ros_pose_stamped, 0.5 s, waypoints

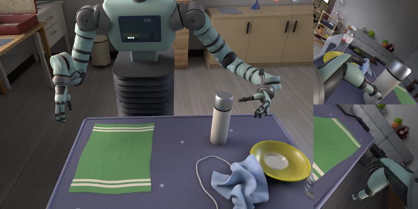R 462 -279 771, 2 0 -100, 100 0 2, 73, tips 13 -3 104, 18 82 105, 3 82 105. L 467 427 807, 34 -93 -16, -94 -35 0, 81, tips 13 10 103, 18 -89 104, 3 -89 105. Base. Camera 1252 126 1317, -84 -5 -54, -4 100 -3
right_pose: {position: {x: 0.4619, y: -0.2792, z: 0.7705}, orientation: {x: 0.708, y: 0.706, z: 0.008, w: 0.006}}
right_gripper: {position: 0.0727}
right_thumb: {thumb_x: 0.0126, thumb_y: -0.0031, thumb_z: 0.1042}
right_index: {index_x: 0.0178, index_y: 0.0820, index_z: 0.1053}
right_middle: {middle_x: 0.0035, middle_y: 0.0824, middle_z: 0.1053}
left_pose: {position: {x: 0.4673, y: 0.4273, z: 0.8066}, orientation: {x: 0.625, y: -0.433, z: 0.532, w: 0.373}}
left_gripper: {position: 0.0806}
left_thumb: {thumb_x: 0.0127, thumb_y: 0.0103, thumb_z: 0.1033}
left_index: {index_x: 0.0178, index_y: -0.0890, index_z: 0.1043}
left_middle: {middle_x: 0.0034, middle_y: -0.0895, middle_z: 0.1053}
base: {forward: 0.0000, left: 0.0000, turn_left: 0.000}

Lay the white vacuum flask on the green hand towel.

right_pose: {position: {x: 0.4625, y: -0.2800, z: 0.7694}, orientation: {x: 0.708, y: 0.706, z: 0.008, w: 0.010}}
right_gripper: {position: 0.0724}
right_thumb: {thumb_x: 0.0128, thumb_y: -0.0032, thumb_z: 0.1041}
right_index: {index_x: 0.0177, index_y: 0.0813, index_z: 0.1054}
right_middle: {middle_x: 0.0034, middle_y: 0.0824, middle_z: 0.1052}
left_pose: {position: {x: 0.5025, y: 0.3298, z: 0.7751}, orientation: {x: 0.623, y: -0.438, z: 0.530, w: 0.373}}
base: {forward: 0.0001, left: 0.0000, turn_left: 0.000}
